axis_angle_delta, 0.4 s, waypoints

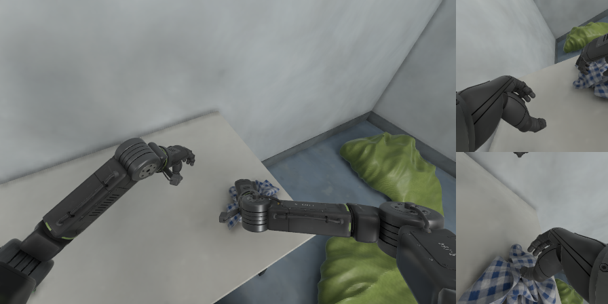R 472 -40 876, 20 1 -98, 97 11 20, 31, tips 13 18 104, 18 61 105, 3 62 105, -11 63 102, -24 64 92. L 501 128 986, 7 -4 -100, -90 43 -9, 44, tips 13 -11 105, 18 -67 105, 3 -68 105, -11 -68 102, -23 -70 92. Base. Head 0 49. Camera 132 0 1489, 66 0 -75, 0 -100 0

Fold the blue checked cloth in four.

right position: -0.1 -0.4 -1.8; rotation: -0.08 0.77 0.63 10.8; gripper: 3.2; thumb: 0.0 -0.2 0.0; index: 0.0 0.0 0.0; middle: 0.0 -0.1 0.0; ring: 0.1 -0.1 0.0; little: 0.0 0.0 0.0
left position: 0.0 0.0 0.0; rotation: 0.99 0.11 0.01 0.1; gripper: 4.4; thumb: 0.0 0.0 0.0; index: 0.0 0.0 0.0; middle: 0.0 0.0 0.0; ring: 0.0 0.0 0.0; little: 0.0 0.0 0.0
base: 0.0 0.0 0.0
